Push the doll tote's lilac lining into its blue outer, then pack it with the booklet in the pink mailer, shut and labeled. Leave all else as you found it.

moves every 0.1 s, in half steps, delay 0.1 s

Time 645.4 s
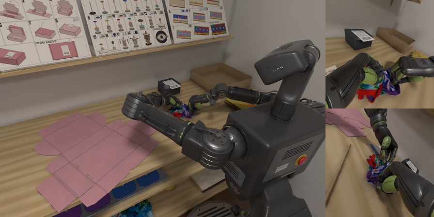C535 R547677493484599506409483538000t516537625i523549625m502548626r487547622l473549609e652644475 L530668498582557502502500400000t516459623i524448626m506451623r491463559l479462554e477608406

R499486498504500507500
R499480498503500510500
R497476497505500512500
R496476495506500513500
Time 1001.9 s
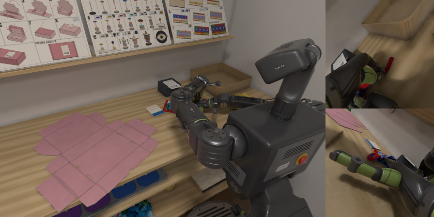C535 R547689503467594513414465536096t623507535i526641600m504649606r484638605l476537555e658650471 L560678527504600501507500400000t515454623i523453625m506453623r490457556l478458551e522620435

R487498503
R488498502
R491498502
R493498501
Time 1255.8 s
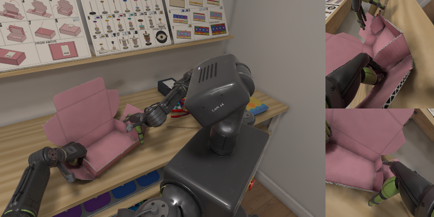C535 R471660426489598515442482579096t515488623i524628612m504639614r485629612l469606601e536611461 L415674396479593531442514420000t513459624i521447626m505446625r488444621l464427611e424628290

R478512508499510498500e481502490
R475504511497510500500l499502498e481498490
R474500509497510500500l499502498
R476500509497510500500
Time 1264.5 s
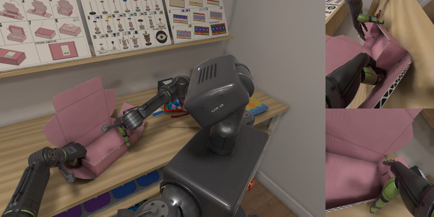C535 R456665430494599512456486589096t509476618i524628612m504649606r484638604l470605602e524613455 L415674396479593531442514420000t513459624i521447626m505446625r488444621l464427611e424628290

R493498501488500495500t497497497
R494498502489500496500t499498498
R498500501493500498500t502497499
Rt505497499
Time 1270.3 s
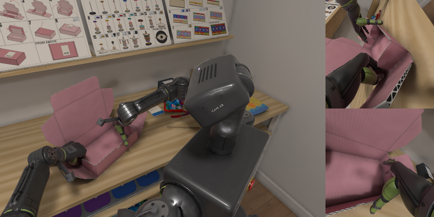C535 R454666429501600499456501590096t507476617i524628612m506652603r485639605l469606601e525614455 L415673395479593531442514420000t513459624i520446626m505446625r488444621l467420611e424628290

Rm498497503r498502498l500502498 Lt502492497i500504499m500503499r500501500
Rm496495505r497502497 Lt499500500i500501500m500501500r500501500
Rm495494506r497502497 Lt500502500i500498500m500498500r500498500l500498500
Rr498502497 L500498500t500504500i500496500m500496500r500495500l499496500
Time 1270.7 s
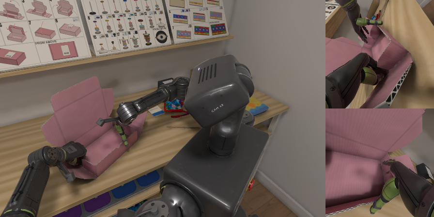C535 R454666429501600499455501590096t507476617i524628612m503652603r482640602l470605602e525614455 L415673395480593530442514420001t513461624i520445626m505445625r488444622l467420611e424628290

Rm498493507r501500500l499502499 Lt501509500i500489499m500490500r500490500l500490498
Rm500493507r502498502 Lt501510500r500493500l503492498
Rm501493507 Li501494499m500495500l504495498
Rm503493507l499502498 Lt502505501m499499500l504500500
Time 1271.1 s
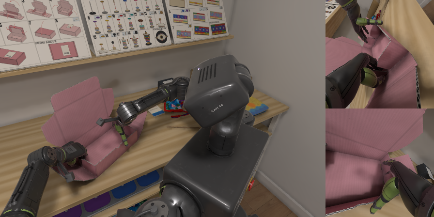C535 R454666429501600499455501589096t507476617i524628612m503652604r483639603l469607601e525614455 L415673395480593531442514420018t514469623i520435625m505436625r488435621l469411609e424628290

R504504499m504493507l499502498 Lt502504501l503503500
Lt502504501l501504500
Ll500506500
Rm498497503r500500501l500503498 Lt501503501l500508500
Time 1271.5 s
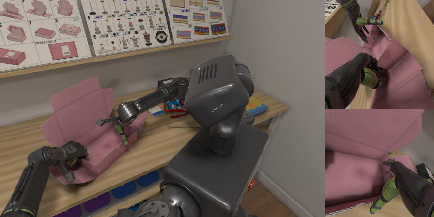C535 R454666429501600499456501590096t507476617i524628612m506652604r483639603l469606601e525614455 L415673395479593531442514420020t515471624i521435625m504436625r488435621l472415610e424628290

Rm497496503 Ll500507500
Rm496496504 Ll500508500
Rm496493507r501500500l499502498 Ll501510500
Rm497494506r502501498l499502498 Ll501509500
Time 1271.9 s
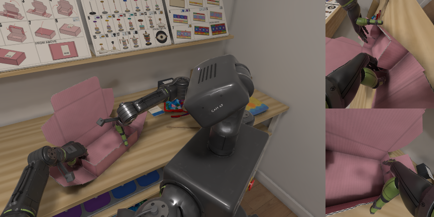C535 R454666429501600499455501589096t507476617i524628612m504652603r482639604l469608600e525614455 L415673395480593531442514420021t515471624i521435625m504436625r488435621l472425610e424628290

Rm498493507r503502497 Lt501502501
Rm499493507l499502498
Rm500493507r501499501 Lt500501500
hold
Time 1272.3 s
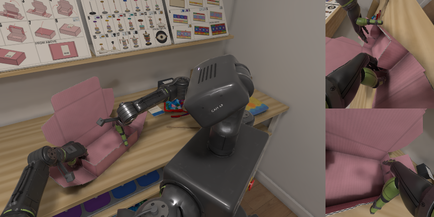C535 R454666429501600499455501589096t507476617i524628612m503652604r485640602l469607601e525614455 L415673395480593530442514420021t515471625i521435625m504436625r488435621l472433610e424628290

hold
L504494499500498500500
L506486498
L507478496499496498500t500500501
L509472495497494497500t500499500
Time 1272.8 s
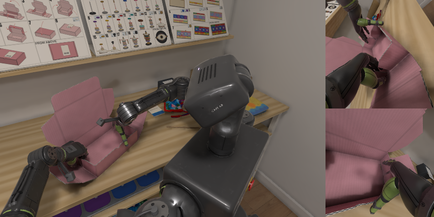C535 R454666429501600499455501589096t507476617i524628612m503651604r485640603l469607601e525614455 L415671395479593530444514418022t515472625i521435625m504436625r488435621l472433610e424627289

L510466494498494494500
L512460495498494494500
L512454493498496491500
L511448491498498488500e497476497
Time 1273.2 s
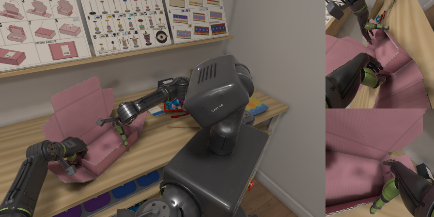C535 R454666429501600499455501589096t507476617i524628612m503651604r485640603l469607601e525614455 L417663393483595527448515416020t515471625i521435625m504436625r488435621l472433610e424623288

L511442488498500486500
L507436484499500483500
L501430473502500477500
L493428464508498472500
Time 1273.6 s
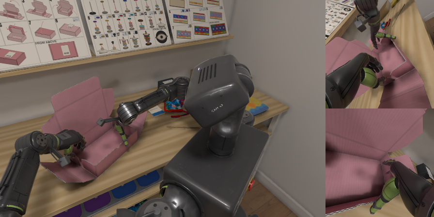C535 R454666429501600499455501589096t507476617i524628612m503651604r485639603l469607601e525614455 L419649389496596527451522416020t515471625i521435625m504436625r488435621l472433610e424619285

L479440450512498471500
L468456438514498473500
L459476430516498476500e517508446
L456492430519498479500
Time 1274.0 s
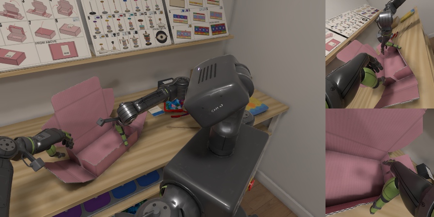C535 R454666429501600499455501589096t507476617i524628612m503651604r485639603l469607601e525614455 L413639376514591538458540419020t515471625i521435625m504436625r488435621l472433610e427620275

L464498444516498484500
L476500462509498489500
L491500484
L500498497
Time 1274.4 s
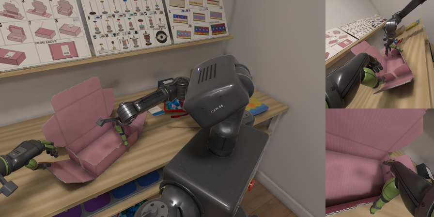C535 R454666429501600499455501589096t507476617i524628612m503651604r485639603l469607600e525614455 L407639368521586546463550422020t515471625i521435625m504436625r488435621l472433610e429622270

hold
hold
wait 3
L504498502
hold
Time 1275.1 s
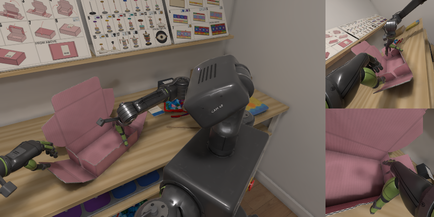C535 R454666429501600499455501589096t507476617i524628612m503651604r485639603l469608600e525614455 L407639368521586545463550422020t515471625i521435625m504436625r488435621l472433610e429622270

hold
hold
L495506488504498499500t500512500i500488500m500488500r500488500l500489500
L485516473507496496500t500515500i500486500m500485500r500485500l500487500
L475536458512496495500l500488499
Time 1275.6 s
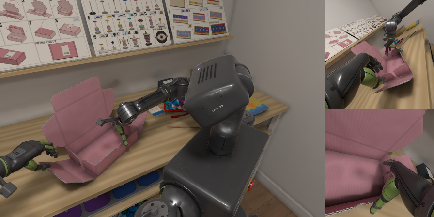C535 R454666429501600499455501589096t507476617i524628612m503651604r485639603l469608600e525614455 L407640367522586547464551422026t515473625i521432625m504433625r487432622l472430610e429623269

L472554451515496496500i500495500
L475574458513496494500
L480586473510498494500e511548501
L491586492507500496500e510560515
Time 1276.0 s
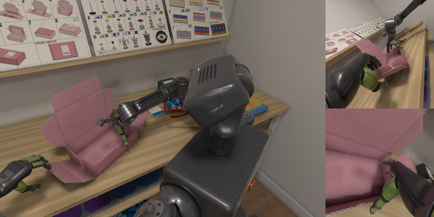C535 R454666429501600499455501589096t507476617i524628612m503651604r485639603l469608600e525614455 L400654357524579556469561427050t515486625i521421625m504421625r487420622l472418609e433631264

L501574507506500498500e508556519
L512548521e507546518
Rm502497503r498499501 L523522533e506536516
Rm503496504 L527494538500500500500e504514507
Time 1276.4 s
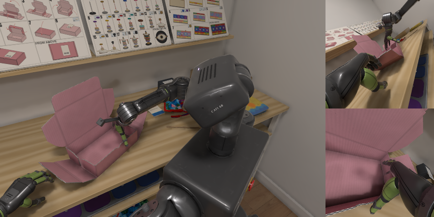C535 R454666429501600499455501589096t507476617i524628612m503651604r485639603l469608600e525614455 L400667358525576559471565429050t515486625i521421625m504421625r487420622l472418609e435640267

Rm504495505l499502498 L524478535
Rm504494506 L523466533
Rm503493507r500499502 L524462535
Rm501493507r500498502 L524464538498502501500
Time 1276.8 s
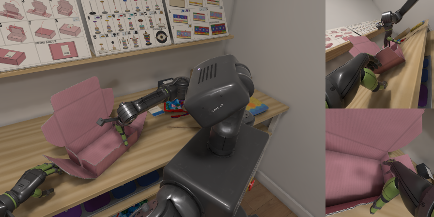C535 R454666429501600499456501590096t507476617i524628612m506652603r484639603l469608600e525614455 L405664366525576559471565429050t515486625i521421625m504421625r487420622l472418609e435641269

L523468540497504503500
Rm497497503r500501499l499502498 L523470546497504503500
Rm496496504 L523474549497506503500
Rm495495504r500501498 L521482550494506502500
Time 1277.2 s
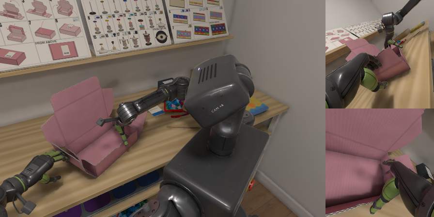C535 R454666429501600499456501590096t507476617i524628612m505652604r483639604l469607601e525614455 L411657376526578557468562429050t515486625i521421625m504421625r487420622l472418609e431640275

Rm496494506r500502498 L521488547494506502500e486492536
Rm497493507r501501499 L517492536497504503500
Rm499494506r501499501 L512494524498502501500
Rm501493507r500498502
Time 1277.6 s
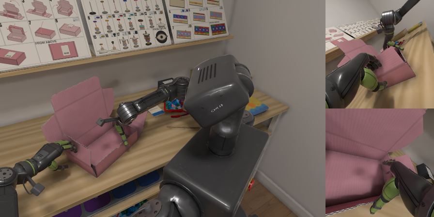C535 R454666429501600499455501589096t507476617i524628612m502652603r483641602l469607601e525614455 L414655384527580553464560428050t515486625i521421625m504421625r487420622l472418609e429639281

Rm503493507 L503498503
hold
hold
Li500499501
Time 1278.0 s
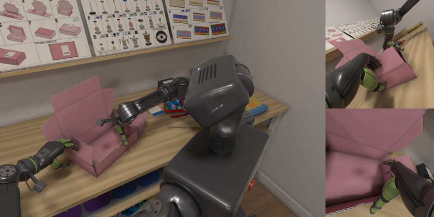C535 R454666429501600499455501590096t507476617i524628612m504651604r483639604l469607601e525614455 L415655386527580553464559428050t515486625i521421625m504421625r487420622l472418609e429639282

Rm501497503 L503498503498500501500
Rm501495505 L508502509
Rm501494506 L513506518498502501500i500499500
Rr500499501 L519512529495504504500
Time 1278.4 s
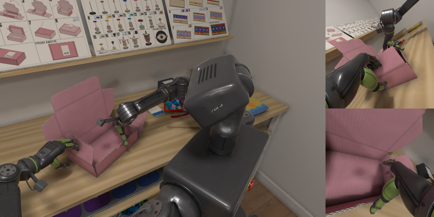C535 R454666429501600499456501590096t507476617i524628612m504652604r483639604l469607601e525614455 L415656387527581552464559428050t515486625i521421626m504421625r487420622l472418609e429640283

L524518535491506505500
Rr500498501 L524526535490504506500
L523532530486502509500i500498499
L521536519482504510500i500499499
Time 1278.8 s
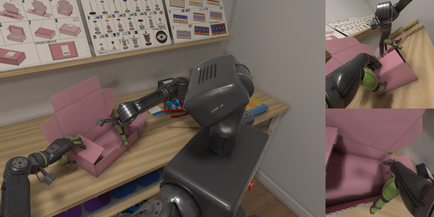C535 R454666429501600499456501590096t507476617i524628612m504651604r483638604l469607601e525614455 L419660393526584547460554426050t515486625i521421626m504421625r487420622l472418609e428640289

L516536510481504511500i500501500
L511532504478504514500
L507526502478502514500e490476516
L506520500481502511500
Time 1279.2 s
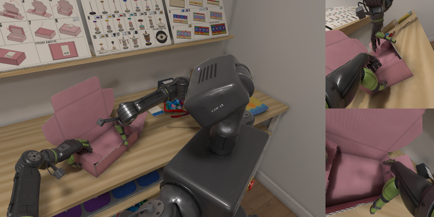C535 R454666429501600499456501590096t507476617i524628612m504651604r483637604l469607601e525614455 L422668395520592534453539421051t515486625i521420625m504420625r487420622l472418609e427638293

L503512500486500509500
Lm501501501
hold
hold
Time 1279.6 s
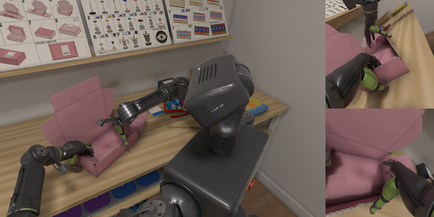C535 R454666429501600499456501590096t507476617i524628612m504651604r483637604l469607601e525614455 L422671395514596524451528417051t515486625i521420626m504420626r487420622l472418609e425635295

L503498500498500501500t500495500m500501500r500505500l500506500
hold
L502500499494500502500t500495500r500505500l500506500
L500500497493500504500t500496500r500499500l500506500
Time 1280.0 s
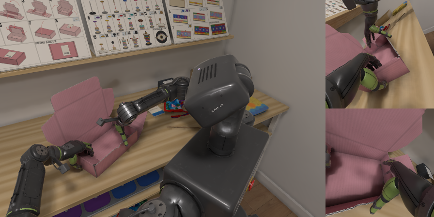C535 R454666429501600499456501590096t507476617i524628612m504651604r483637604l469607600e525614455 L422671395514596523451527417046t515482625i521421626m504420626r487424622l472423609e425635295

L500500497493500504500t500496500l500506500
L500500497493500504500t500496500l500506500
L499500498493500504500t500496500l500505500
L500500497493500504500t499496500l501500500
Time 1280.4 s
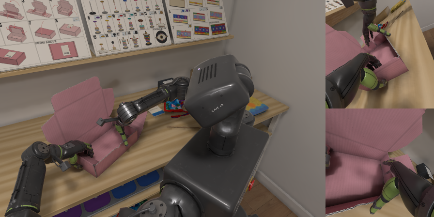C535 R454666429501600499456501590096t507476617i524628612m504651604r483637604l469607600e525614455 L422671394511598519450522416042t516478625i521421626m504420626r487422622l472430609e425633296

L500500497494500505500t499496500
L500500497494500505500t500495500
L500500497493500504500t500495500
L500500497493500504500t500495500
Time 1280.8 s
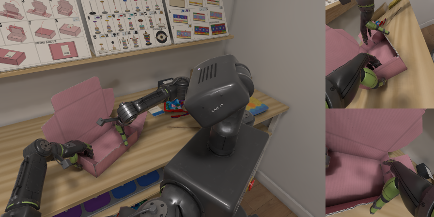C535 R454666429501600499456501590096t507476617i524628612m504651604r483637604l469608600e525614455 L421671394508599513449515415037t515473625i521421626m504420626r487422622l473429609e424631298

L500500497494500505500t500493498i500505500m500504499r500501500l500496500
L500500497494500505500t502478492i499515498m500509498r500504499
L500500497493500504500t504465483i499523495m500514496r500507499
L500498500494500502500t505465481i499523493m500513496
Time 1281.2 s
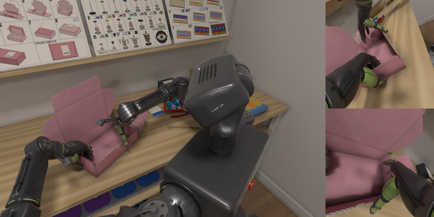C535 R454666429501600499456501590096t507476617i524628612m504651604r483637604l469608600e525614455 L421672393505600508449510415028t515466623i521424626m504423625r487423621l473426609e424630298

L501496502495500504500t505467482i500523493m500513496r500506499l500503500
L503496500495500504500t504473486i500522493m500512497r501506499
L504496502495500504500t504476488m500512497r501506499
Rm500497503r500501500l500502498 L504496502494500502500i499522493r501506499l500502500
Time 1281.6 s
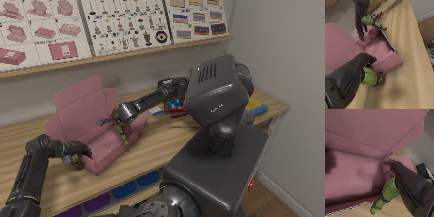C535 R454666429501600499455501590096t506476617i524628612m504651604r483637605l469608600e525614455 L420673392502600503449504414011t516455619i521430625m504429624r488428621l473428609e424629300

Rm499496504 L503496500t504475487m500512496r500506499l500502500
L502498499498500501500l500502500
Rm500494506
Rl499502498 Li500522493m501512496r500506499l500502500
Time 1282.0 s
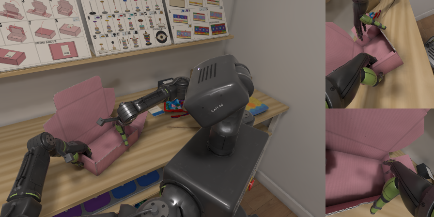C535 R454666429501600499455501589096t506476617i524628612m504652604r483638604l469607600e525614455 L420673392501600501448501414010t515455620i520431625m504430624r488430621l472430609e423629300

Rm501493507
hold
Lt503476487r501507498l500502500
hold
hold
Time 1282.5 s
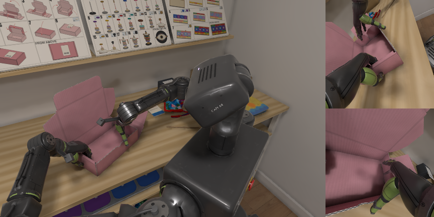C535 R454666429501600499455501590096t506476617i524628612m504651604r483638604l469606601e525614455 L420673392501600501448501414009t516456620i521432625m504431625r488431621l472431609e423628300

L502496499i499521492l501500500
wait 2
Lt503477488l500502500
hold
R502502499t509512506i497468513m500450521r504464517l503495503
R502498499
R505496496l502496502 Lt503476489i499522492m500512496l500502500
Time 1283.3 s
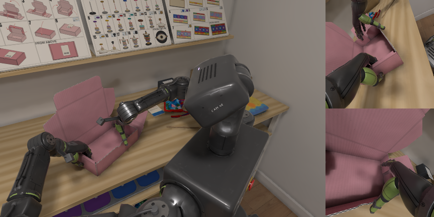C535 R453664429499600501455499589096t509479619i521603624m507638613r487610620l472602603e525613455 L420672392500600501448501414009t516456620i521432625m504431625r488431621l473431609e423628300

R506498495i500490501r501490502l500496502
R503476500i500494500r500494500l500498501
R503470500i500494500m499495500r500494500l500500501
R504470499i500494500m499495500r500494500l500499500 Lt501476487r500505499
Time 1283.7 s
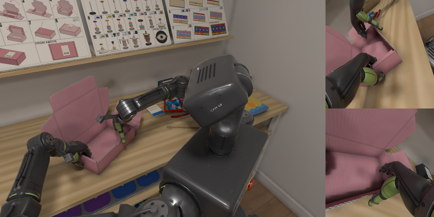C535 R454662429501600498455502589093t515488623i521592625m504601625r487599621l472599605e525613455 L420673392501600500448501414008t517456621i521432625m504432625r488433620l473433609e423628300

R502470499i500494500m500495500r500494500l500498501e499480498 L502498499
R502472499i500494500m500495500r500494500l500495502
R502474496500498500500i500494500m500495500r500494500l500495502
R502478493501494502500i500494500m500495500r500494500l500495502
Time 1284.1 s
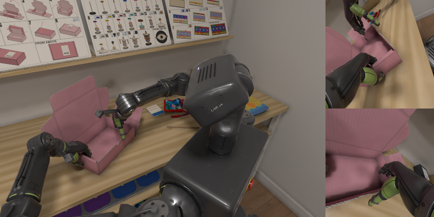C535 R454656428502600497455503589085t515488623i521583625m504594625r487590621l473592608e525609455 L420673392501600501448501414008t517455621i521432625m504432625r488434621l473433609e423628300

R499484490503490503500i500495500m500495500r500494500l500494501
R500488487504488505500i500495500m500495500r500495500l499496500 Lt500477488i499523491r500505498
R500490484504486505500i500495500m500495500r500495500l499498500
R500492484504484505500i500495500m500495500r500495500l499501499
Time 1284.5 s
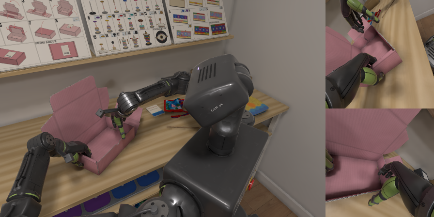C535 R453653426499600500447499585079t515488623i521577625m504587625r487583621l473583611e525607455 L420673392501600501448501414008t516455621i520432625m504432625r487434620l473433609e423628300

R500492484504484505500i500495500m500495500r500495500l499503498
R499492483504486505500i500496500m500495500r500495500l499503498
R499492483505486503500i500496500m500495500r500495500l499508498
R500492482505484503500i500496500m500495500r500495500
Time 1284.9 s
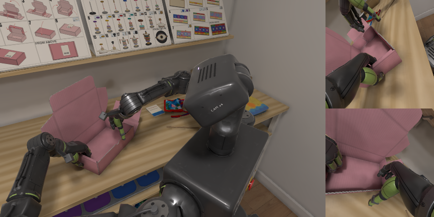C535 R453652423496600503439496579073t515488623i521572625m504582625r487578621l473583611e525607455 L420673392501600501448501414008t516455621i520432625m504433625r487434620l473433609e423628300

R500492484504484505500i500496500m500495500r500495500
R500492484504484505500i500496500m500495500r500495500
R500492484504486505500i500496500m500495500r500495500
R500492484505486506500i500496500m500495500r500496500
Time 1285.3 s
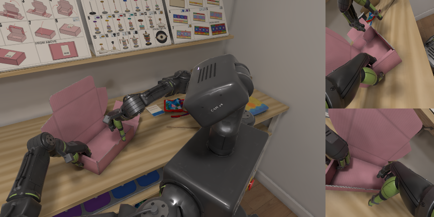C535 R452651419493600505430491571068t515488623i521566625m504575625r487571621l472590609e526606455 L420673392501600501448501414008t516455621i520432625m504433625r487434620l473433609e423628300

R500492484505484506500i500496500m500495500r500496500e502492499
R500492484505484503500i500496500m500495500r500496500
R501492483505486503500i500496500m500495500r500496500
R499492483504486505500i500496500m500495500r500496500
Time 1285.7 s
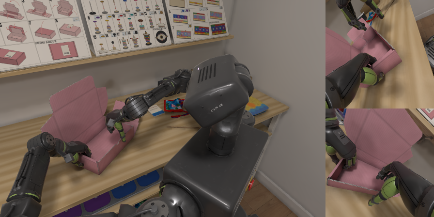C535 R451649416489599508423486562062t515488623i521561625m504569625r488566621l472590609e526605455 L420673392501600501448501414008t516455621i520432625m504433625r487434620l473433609e423628300

R499492483503484503500i500495500m500495500r500496500
R499494483503486503500i500495500m500495500r500496500
R496496483501488504500i500495500m500495500r500496500 Lt499477488i501524491m501511495r501505498
R494498484501488504500i500495500m500495500r500495500
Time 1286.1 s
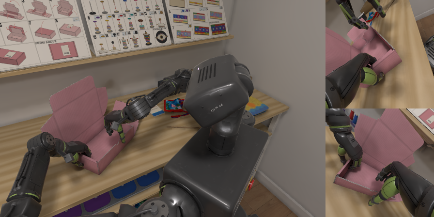C535 R450648412485598509417482553056t515488623i521556625m504563625r488561621l472590609e526605455 L420673392501600501448501414008t516455621i520432625m504433625r487434620l473433609e423628300

R494498484503488503500i500495500m500495500r500495500
R494500484503488503500m500495500r500495500
R493500482500490503500m500495500r500495500
R493500482500490503500m500495500r500495500
